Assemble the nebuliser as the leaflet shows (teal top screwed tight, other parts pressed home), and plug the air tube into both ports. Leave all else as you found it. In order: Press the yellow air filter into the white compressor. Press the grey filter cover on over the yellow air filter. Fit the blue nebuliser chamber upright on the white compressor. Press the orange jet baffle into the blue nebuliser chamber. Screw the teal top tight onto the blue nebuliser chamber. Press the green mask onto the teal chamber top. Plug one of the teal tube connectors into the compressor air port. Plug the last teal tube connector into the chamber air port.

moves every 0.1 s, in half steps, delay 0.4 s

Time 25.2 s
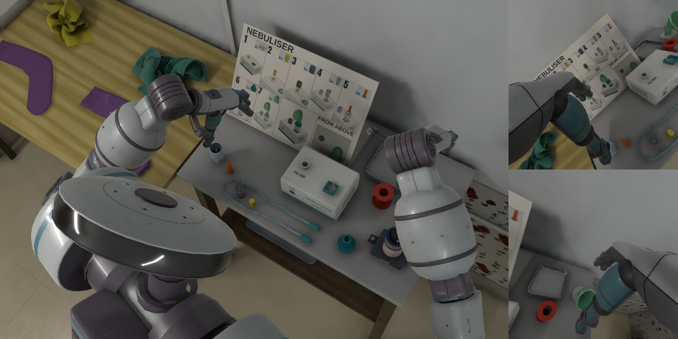C561 R573802416500600500574500567119t521486652i530630654m506630655e575795295 L453810454500600500426500433119t521514652i530370654m506370654e346825411

hold
B496497500
B487491500
B475482500
B466475500
B460471500
B460471500
B465475500
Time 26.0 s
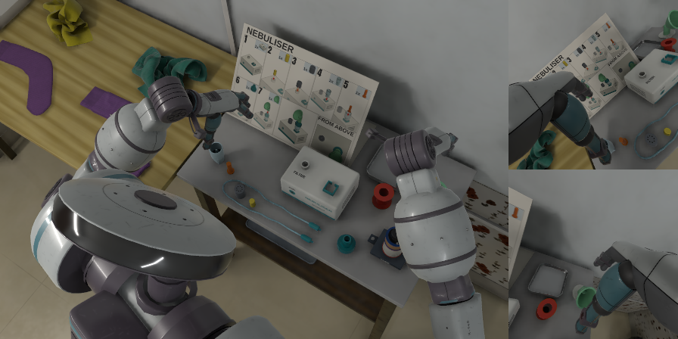C561 R573803414500600499574501567119t521486652i530630654m506630655e575795293 L453811451500600500426500433119t521513652i530370654m506370654e346825408

B476482500
B489492500
hold
hold
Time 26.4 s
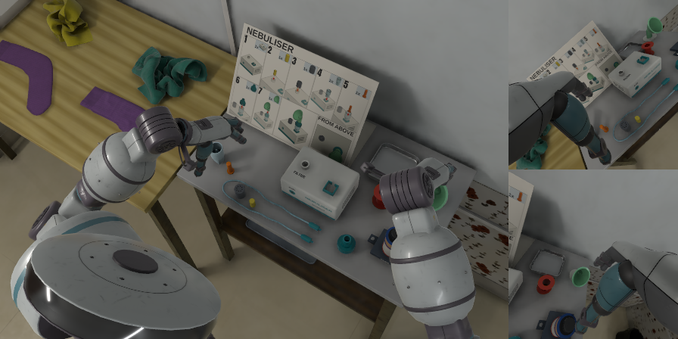C561 R568802392500600501574500567119t521486652i530630654m506630655e571795274 L448809429500600501426501433119t521514652i530370654m506370654e342825390

hold
hold
hold
hold
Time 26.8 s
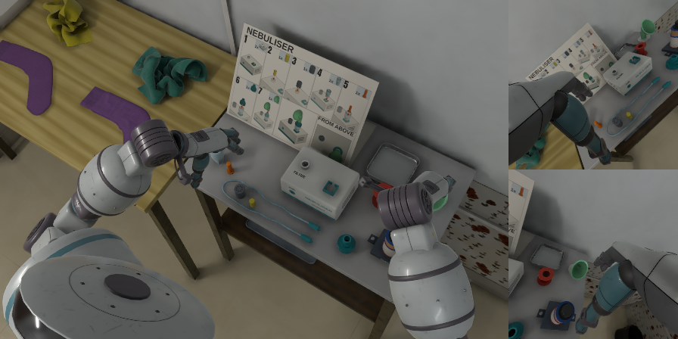C561 R567802387500600501574500567119t521486652i530630654m506630655e569795266 L447810424500600501426501433119t521514652i530370654m506370654e340825382

hold
hold
hold
hold
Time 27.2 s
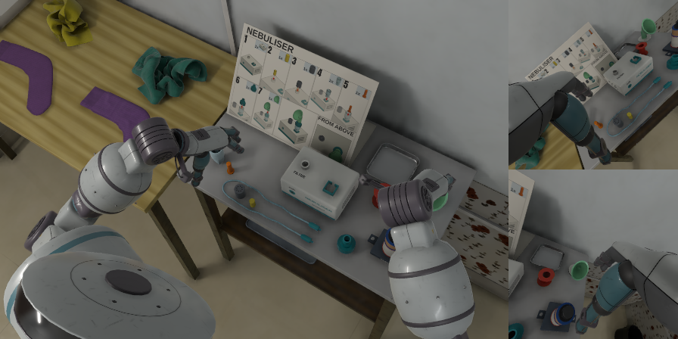C561 R567802388500600500574500567119t521486652i530630654m506630655e569795267 L447809425500600500426500433119t521514652i530370654m506370654e340825382

hold
Li498500500m500515500
Li495500500m500548488
Li493500499m502568459
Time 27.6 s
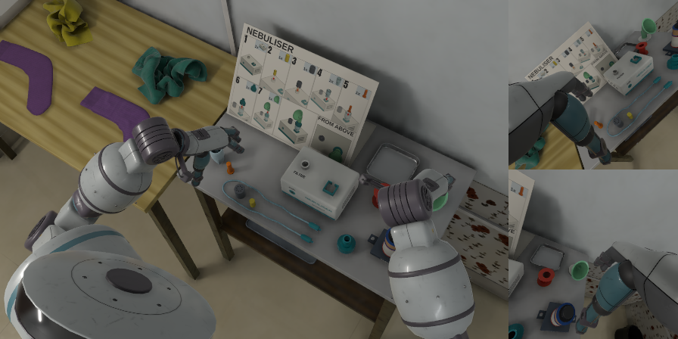C561 R567802388500600500574500567119t521486652i530630654m506630655e569795266 L447810425500600500426500433119t521514652i530370654m506370654e340825382

Li494500499m503554442
Lm503525455
hold
Lm500501494
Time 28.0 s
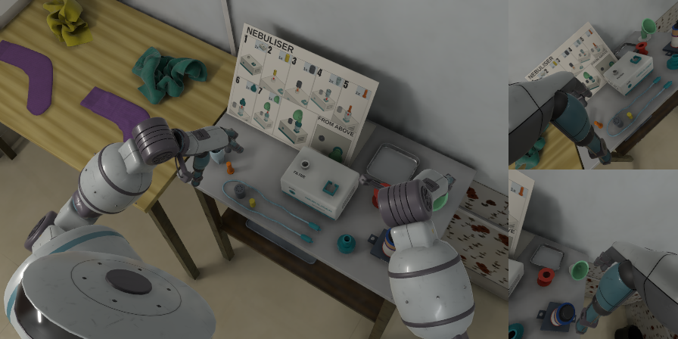C561 R567802388500600500574500567119t521486652i530630654m506630655e569795266 L447810425500600500426500433104t521514652i526371653m506406648e340825382

hold
hold
R492500497500496500500 L491496509t500497501i500510502
R484502497500488500500 L478490524500502500500t500493501i500514502
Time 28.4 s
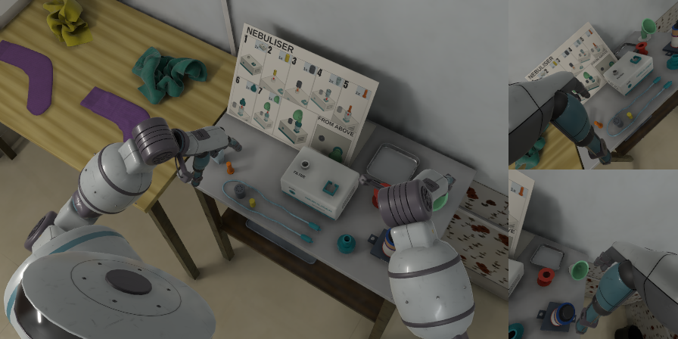C561 R567802388500600500574500567119t521486652i530630654m506630655e569795266 L447810425500600500426500433085t521514652i522371653m509446594e340825382

R468502494500480500500 L458484545t500491501i500515501
R459504491500472500500 L445478558500504500500t500490500i500512500
R459502491500474500500 L447478558500504500500t500490500i500510500
R467504491500478500500 L456480549500504500500t500490500i500510500
R470504494500480502500 L461484543t500489500i500510500
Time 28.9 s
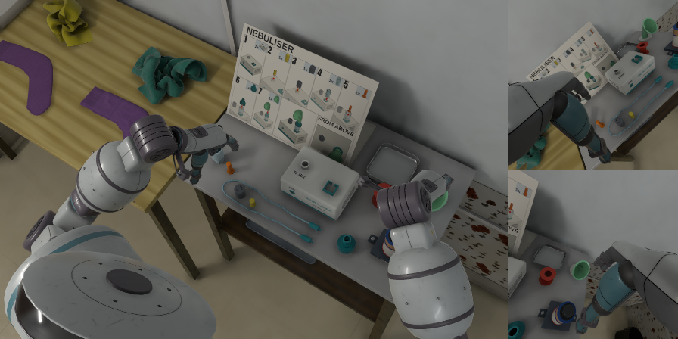C561 R566803387500600500572500570119t521486652i530630654m506630655e569795266 L445809427500600500425500433077t522511653i522380654m508446593e339824382

R470504494500478502500 L463484543502502500500t500489500i500511500e492490503
R460502493500472500500 L471482544502504500500t500489500i500511500e497488514
R449504488500466500500 L485482539500506500500t500489500i501511500e502484524
R447506488500464502500 L525488516t500489500i501510500e513484535
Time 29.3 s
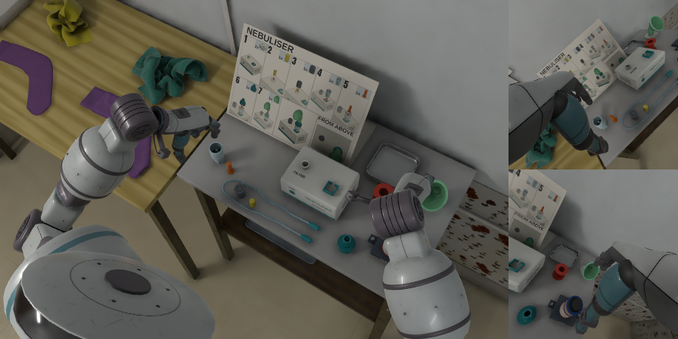C561 R558803386501600500558499581119t521486652i530630654m506630655e569796262 L435805438501600500424500436056t522497653i522395654m508446593e334820383

R453504490500468502500 L567500485500504502500t500490500i500504500e525490538
R466504493500476502500 L585522460502506502500t500490500i500503500e530504524
R478502494500484502500 L580540452502506500500t500499500i500503500
R488502497500492502500 L558550454500504498500t501489498i502515497m500500497
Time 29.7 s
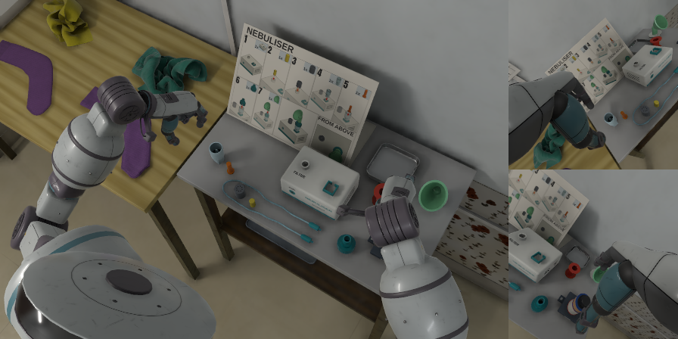C561 R549804384501600500541500591119t521486652i530630654m506630655e569797259 L429801447501600500422501438036t522484653i522409654m508446593e333818385

L537546463500504498500t500499500i500501500m500499500
L529544466t499497501m500500501
L527544468t500493499i500503499m500499500
R502500498500500500500 L526544470500502500500t499500500i500497500m500500501
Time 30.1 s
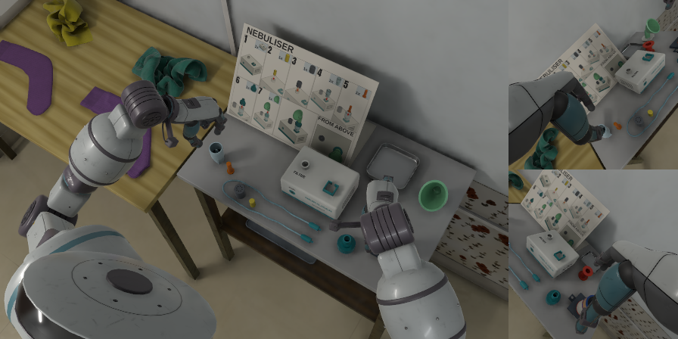C561 R542805382500600500523500597119t521486652i530630654m506630655e569797257 L444805441499600500420500441022t521473653i523414655m508446593e338818390

L528544470500504500500t500501500
R500500500 L528544470
L529546468500504498500i499498501
L537560457498504498500e513530461
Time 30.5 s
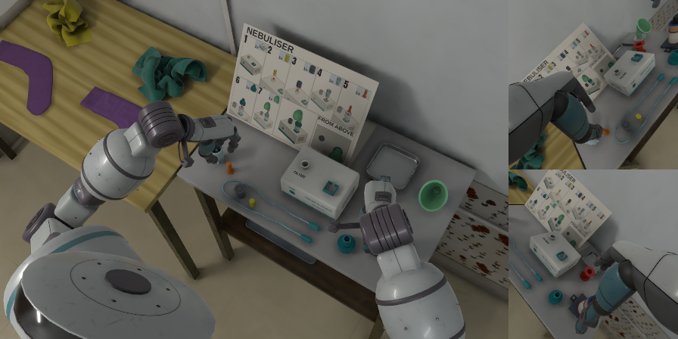C561 R541805382500600500522500598119t521486652i530630654m506630655e569797257 L451814434500600501419500442015t521468653i523419654m509445592e340822386

L544576449498504500500e518536453
L540578455500504500500
L529566468
L513552483
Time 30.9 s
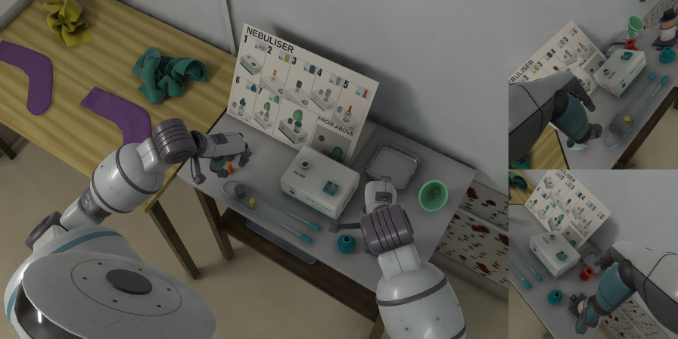C561 R541805382500600500522500598119t521486652i530630654m506630655e569797257 L457823428500600501417500444018t521468653i523415654m509445593e341826381

L505538492500502500500
L500522498
hold
hold
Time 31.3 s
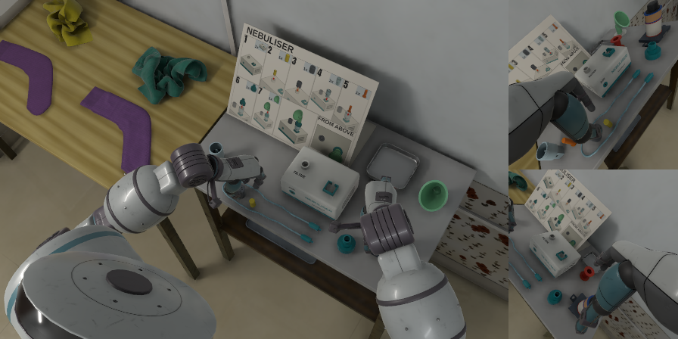C561 R541805382500600500522500598119t521486652i530630654m506630655e569797257 L465838419500600500416500446018t521469653i522415655m509445593e344832372

hold
L500514500
L500528500
L500536500
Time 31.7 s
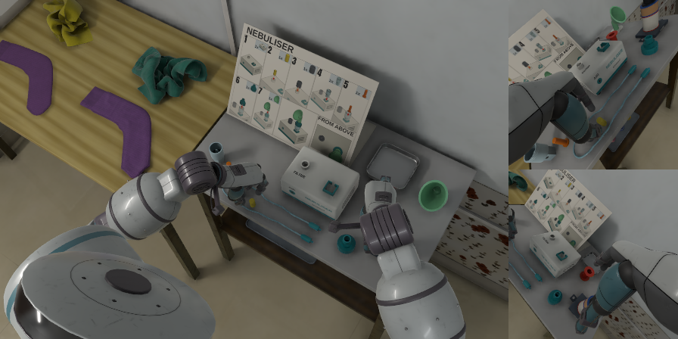C561 R541805382500600500522500598119t521486652i530630654m506630655e569797257 L465844418500600500415500447018t521469653i522415655m509445593e343833370

L500532500
L500520500
hold
hold
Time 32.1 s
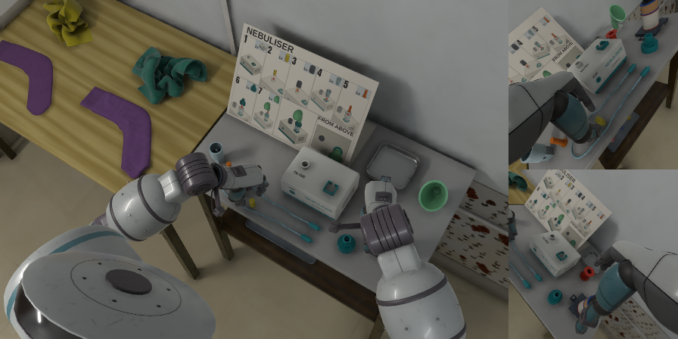C561 R541805382500600500522500598119t521486652i530630654m506630655e569797257 L466847418500600500415500447018t521469653i522415655m509445593e343833368

Lt500498500i500502500
Lt500495500i501506500
Lt500498500i500503500
Lt501495499i501505499m500500499
Lt500499500i500502500
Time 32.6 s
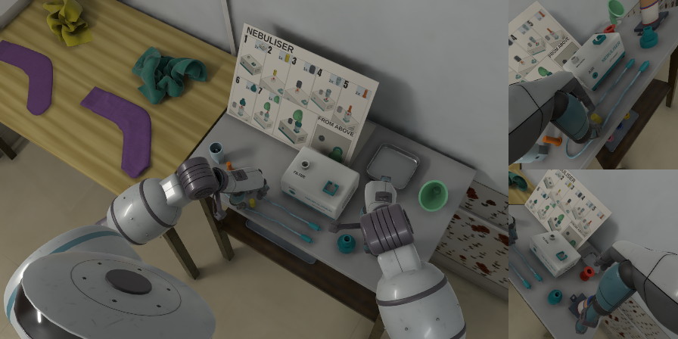C561 R541805382500600500522500598119t521486652i530630654m506630655e569797257 L466851418500600500415500447018t521469653i522415655m509445593e342834366

Li500502500
Lt500494498i501508498m500500498
Lt499500500i499500500m500500501
Lt500499500i500501500m500500501
Lt501495499i501505499m500500498
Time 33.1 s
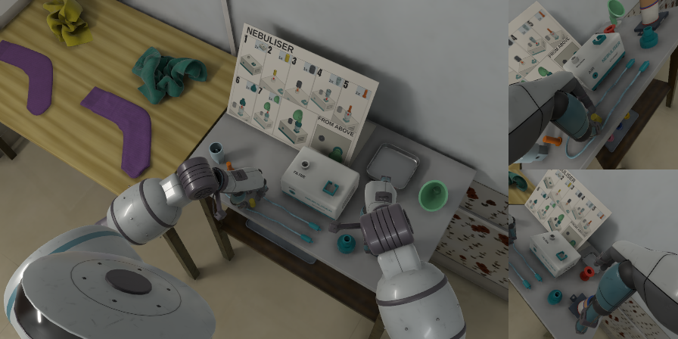C561 R541805382500600500522500598119t521486652i530630654m506630655e569797257 L466851418500600500415500447010t522464653i523421655m509445592e342834366

Lt500500501i500501501m500500501
Lt500498501i500502501m500500501
Lt500498500i500502499m500500501
Lt501487497i502513496m500500496
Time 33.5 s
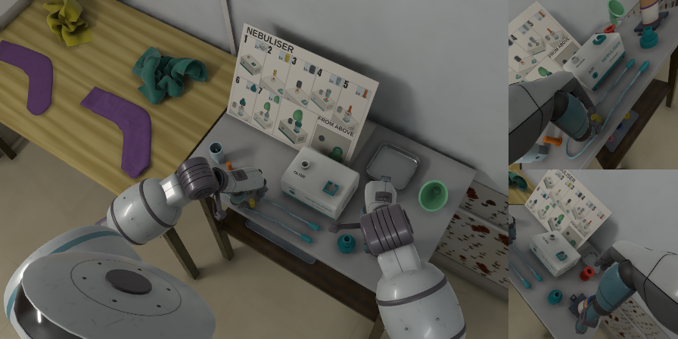C561 R541805382500600500522500598119t521486652i530630654m506630655e569797257 L466851418500600500415500447007t521462653i524423654m509446593e342834366

Lt502481494i503518494
Lm500500496
L500498500m500500496
L500486500m500500496
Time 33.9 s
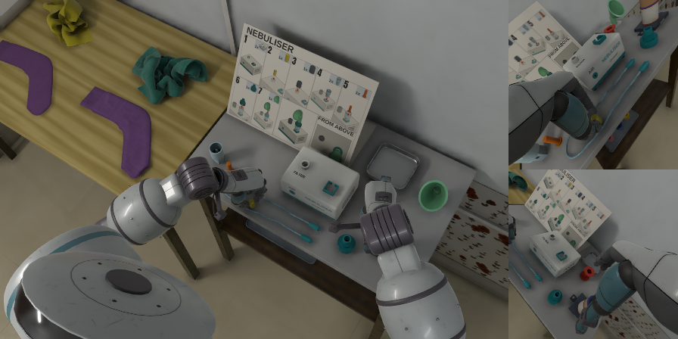C561 R541805382500600500522500598119t521486652i530630654m506630655e569797257 L466851418500600500415500447003t522460653i524427654m509446593e342834366

L504468502m500500496
L513444507
L527424514m500500496
L543408519e571500570
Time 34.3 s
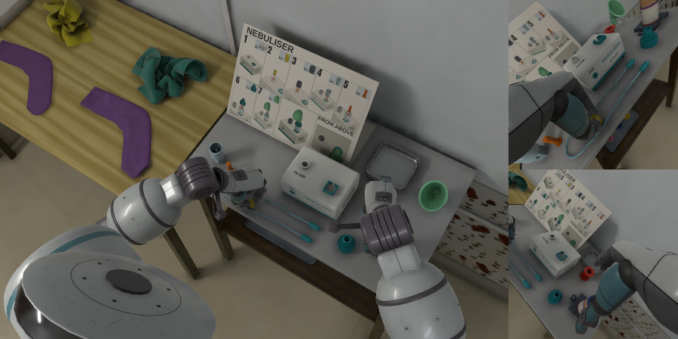C561 R541805382500600500522500598119t521486652i530630654m506630655e569797257 L466851418500600500415500447001t521458653i524428654m509445587e342834366

L554404524m500500496e588498579
L566420529e598494580
L579444536e603492572
L593468543e606494556
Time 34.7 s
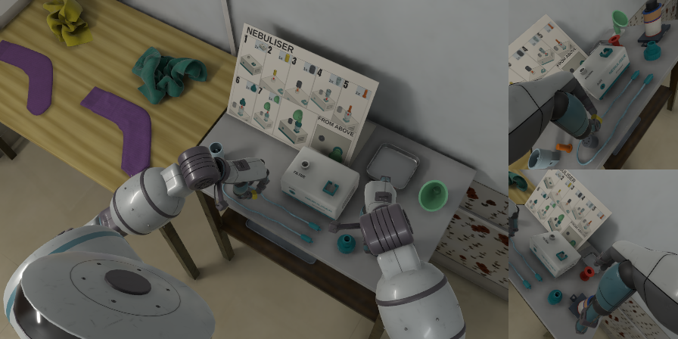C561 R541805382500600500522500598119t521486652i530630654m506630655e569797257 L469838420500600500415500447001t521458653i524428655m509445582e346833374

L601486548e605494544
L597498546500500498500
L583502539
L550510524m500499499
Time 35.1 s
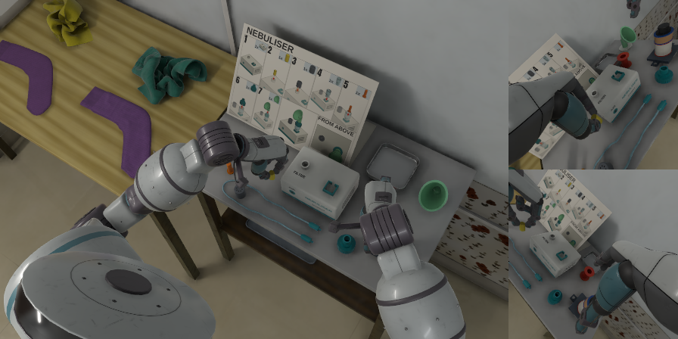C561 R541805382500600500522500598119t521486652i530630654m506630655e569797257 L484823427499600500415500447001t521458653i524428655m509445579e366832389

L519520510
L502520500
hold
hold
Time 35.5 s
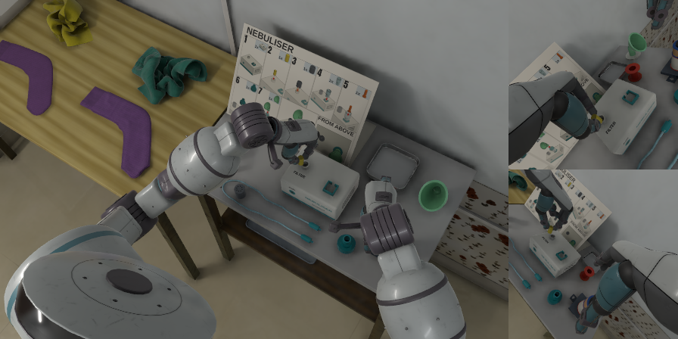C561 R541805382500600500522500598119t521486652i530630654m506630655e569797257 L502822436499600500415499447001t521458653i524428655m509445579e386830398

hold
hold
L500504502502500498500
L500508504
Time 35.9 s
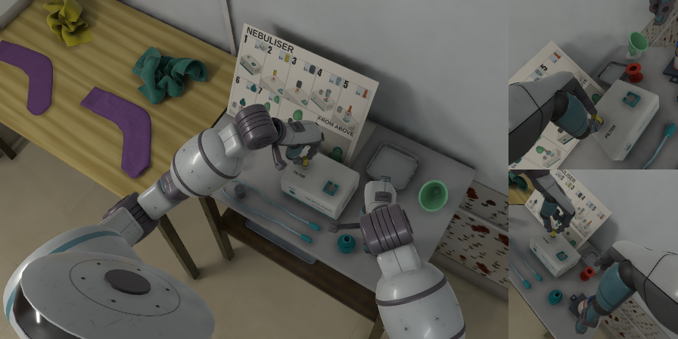C561 R541804382500600500522500598119t521486652i530630654m506630655e569797257 L503824436500600500415500447001t521458653i524428655m509444578e388831397

L498512502502500498500
L500512500
L500512500
L500512500
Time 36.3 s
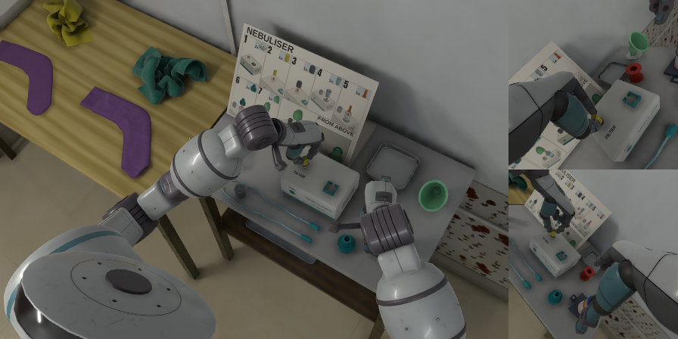C561 R541805382500600500522500598119t521486652i530630654m506630655e569797257 L504825436501600501415501447001t521458653i524428655m509444578e387831397

L500514500
L500514500
L500510500
L500506500
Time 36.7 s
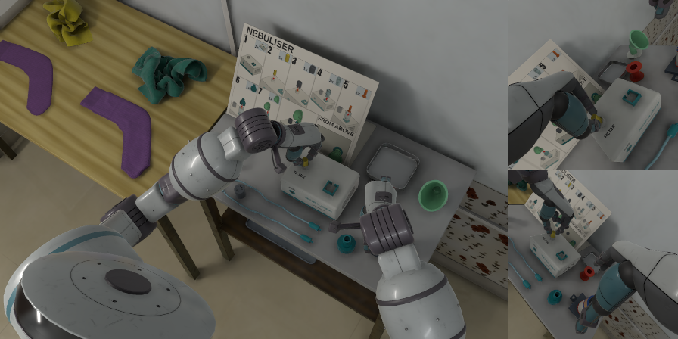C561 R541805382500600500522500598119t521486652i530630654m506630655e569797257 L503827437501600502415502447001t521458653i524428655m509444578e386832396

hold
hold
L500508500
L500514500
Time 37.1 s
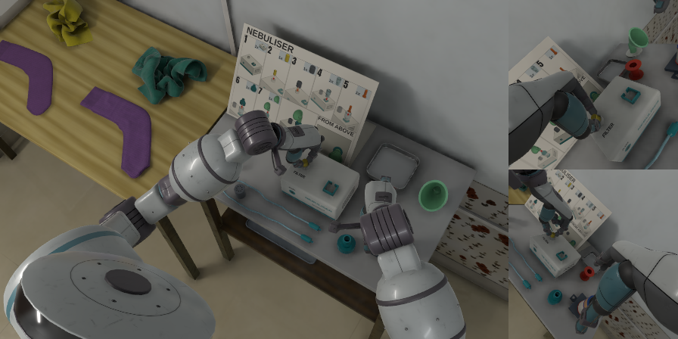C561 R541805382500600500522500598119t521486652i530630654m506630655e569797257 L503830437501600502415502447001t521458652i524428655m509444578e385833395

L500522500
L500526500
L500526502
L500526502
hold
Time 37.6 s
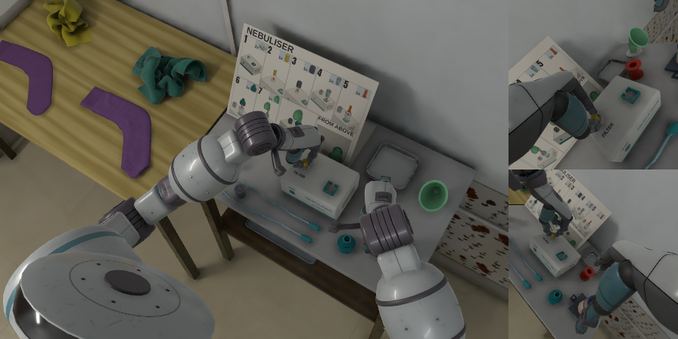C561 R541804382500600500522500598119t521486652i530630654m506630655e569797257 L503830437502600502415503447001t521457652i524428654m509444578e384833394

hold
L500518500t502488497i502513496
L500512500t501496499i501504499
L500506500t500501500i500500499
L500500500t500499500i500501500
Lt500499500i500501500
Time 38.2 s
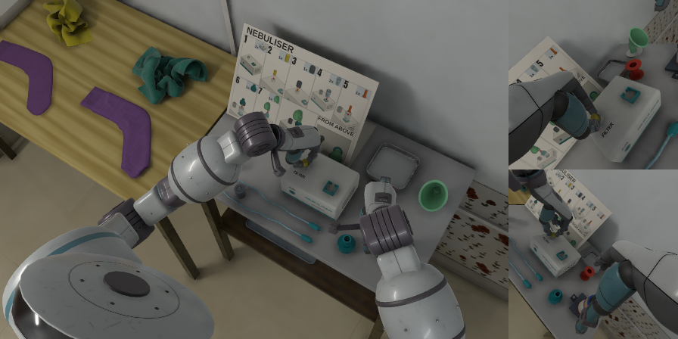C561 R541805382500600500522500598119t521486652i530630654m506630655e569797257 L503830437502600502415503447001t521457652i524428654m509444578e384833394

L500500500t500500499i500501500
Lt500502500i500498500
Lt500503500i499497500
Li500497499
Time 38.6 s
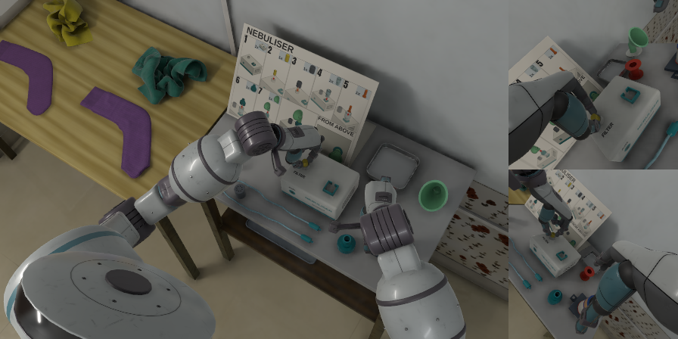C561 R541805382500600500522500598119t521486652i530630654m506630655e569797257 L503830437502600502415502447003t521459652i524426654m509444578e385833394

Li500497500m500500502
Lt501501500
Lt501501501m500500507
Li500499500m500501510
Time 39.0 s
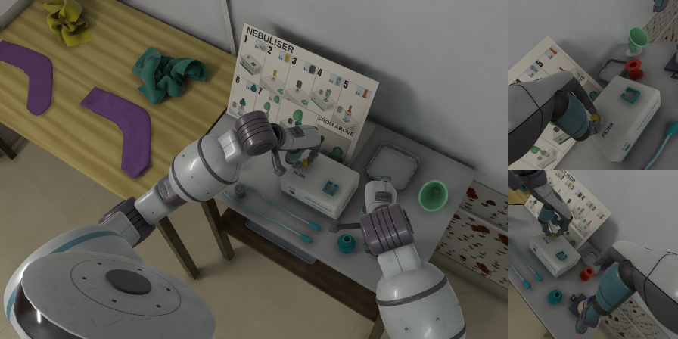C561 R541805382500600500522500598119t521486652i530630654m506630655e569797257 L503830437501600502415502447007t521461652i524424655m509444578e385833394

Lm500501509
Lt500501500m500499504
Lm500500503
L500498500
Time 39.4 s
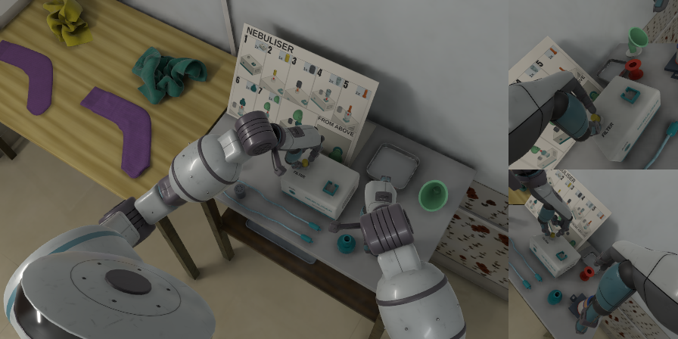C561 R541804382500600500522500598119t521486652i530630654m506630655e569797257 L503830437501600502415502447009t521463653i524421655m509445583e385833394

L500488500
L500478500m500500502
L500472500
L498474498
L498484498
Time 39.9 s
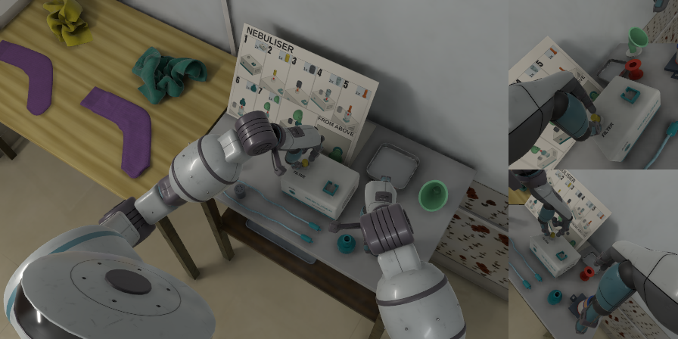C561 R541805382500600500522500598119t521486652i530630654m506630655e569797257 L503830437501600502415502447010t521464653i524420655m509445591e385833394

L500494500
hold
Lt500498500i499501500
Lt500495500i500504500
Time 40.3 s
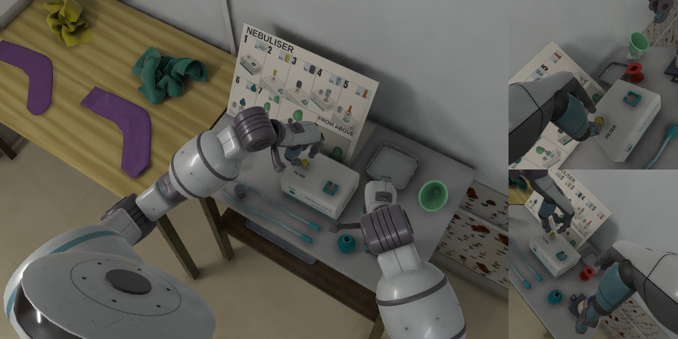C561 R541805382500600500522500598119t521486652i530630654m506630655e569797257 L503825436501600502415502447010t521464653i524420655m509446593e386831396

hold
Lt500495500i500504500
Lt500496500i500504500
Lt500496500i500504500
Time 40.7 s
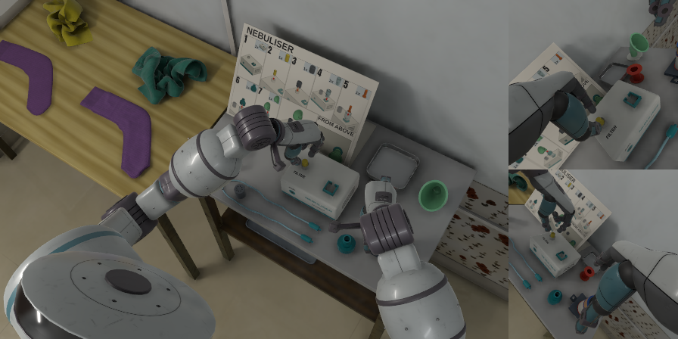C561 R541805382500600500522500598119t521486652i530630654m506630655e569797257 L503824436501600502415502447010t521463653i523421655m509445593e386831397

Lt500496500i501505500
Lt500496500i501505500
Lt500496500i501505500
Lt500496500i500505500
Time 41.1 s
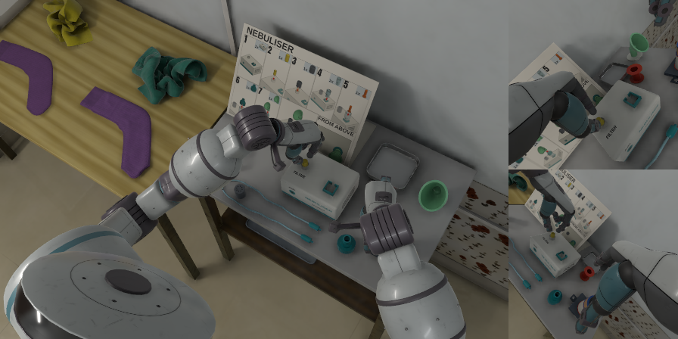C561 R541805382500600500522500598119t521486652i530630654m506630655e569797257 L503824436501600502415502447001t521457653i524426655m509445593e386831397

Lt500496500i500504500
L500508500t500494498i501506498m500500499
L500514500t501486495i502515495m500500496
L500520500t501491497i502509497
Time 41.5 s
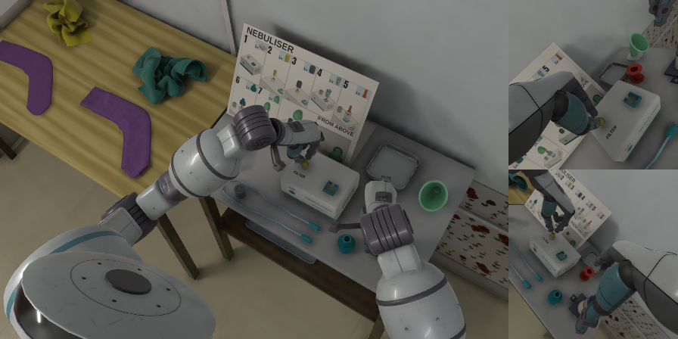C561 R541805382500600500522500598119t521486652i530630654m506630655e569797257 L503824436501600502415502447000t522453653i525431655m509445593e386831397

L500520500t500496499i500504499m500500496
L498520500t501497499i501503499m500500496
L498526498t501489496i502511496m500500496
L500532500t503480492i504519492m500500496
